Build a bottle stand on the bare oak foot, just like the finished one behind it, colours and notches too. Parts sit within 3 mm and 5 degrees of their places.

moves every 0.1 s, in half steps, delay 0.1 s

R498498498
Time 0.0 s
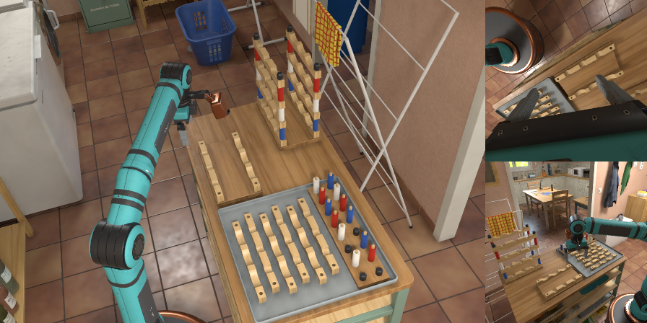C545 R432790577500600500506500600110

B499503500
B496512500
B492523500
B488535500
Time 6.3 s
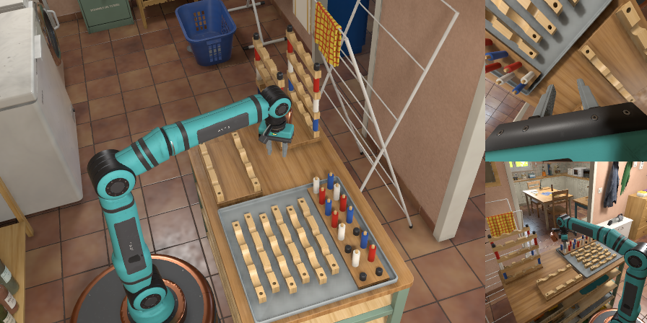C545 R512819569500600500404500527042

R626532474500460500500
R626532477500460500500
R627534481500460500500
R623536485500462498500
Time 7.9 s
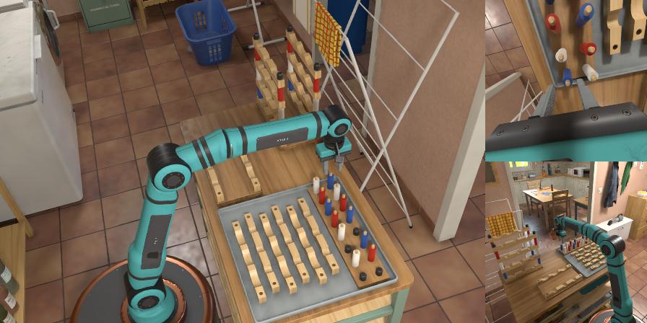C545 R553838564500600500404500474042

R494556500
R496556499
R497544497
R497524497
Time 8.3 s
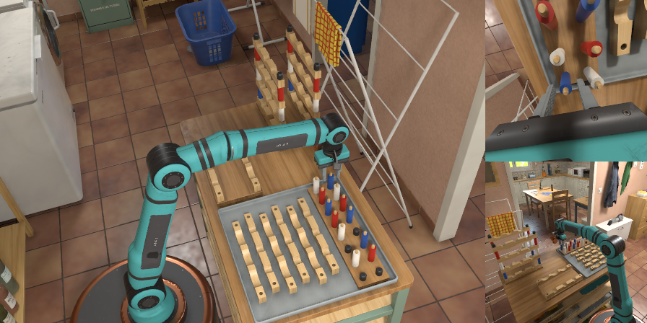C545 R553847564500600500404500474042

hold
R498500499
R498498499500500500460
R498498499500500500460
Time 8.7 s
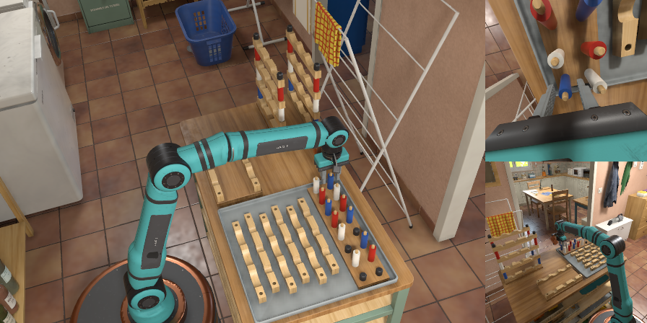C545 R553849564500600500404500474042

R499498498500500500460
R499498498500500500478
R499494498
R497480497
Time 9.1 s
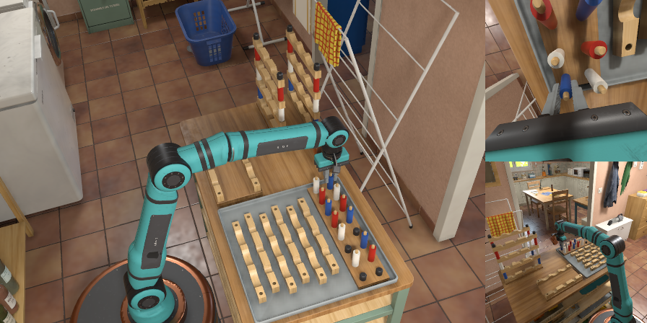C545 R553849564500600500404500474021

R496458499
R489428501
R481404503
R461392506
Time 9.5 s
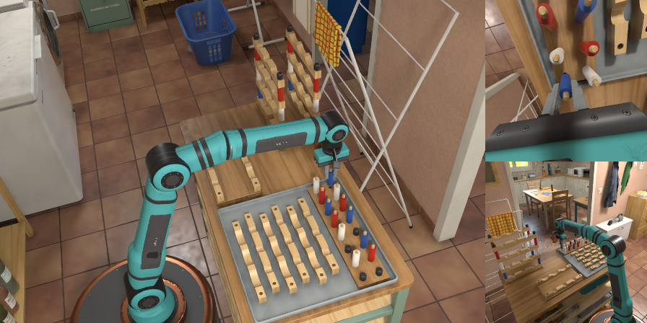C545 R551837565500600500404500474021

R439390510
R418402519
R402416525
R391436535
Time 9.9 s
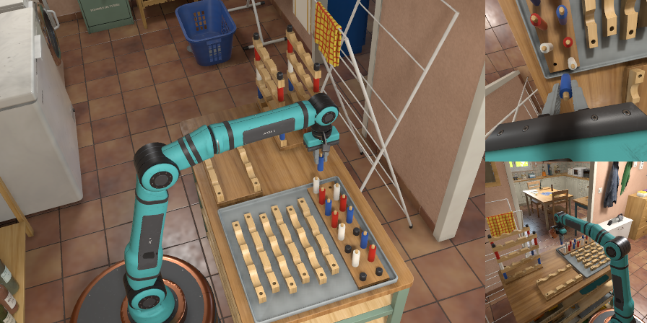C545 R539822568500600500404500474021

R384450539
R381468548
R380482552
R382494561
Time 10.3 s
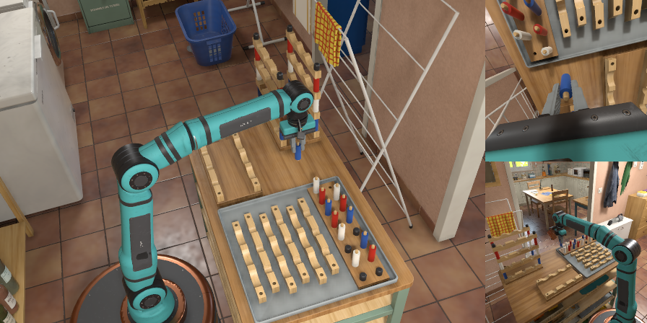C545 R519816576500600499404500474021

R385500566
R391506574
R394510579
R400514585
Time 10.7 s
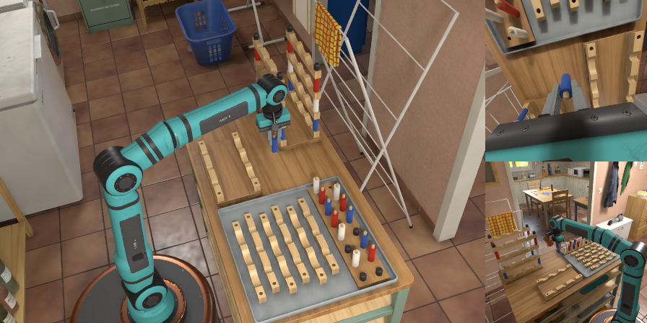C545 R500817588500600499404500474021

R405516590
R410516594
R415518599
R420520603
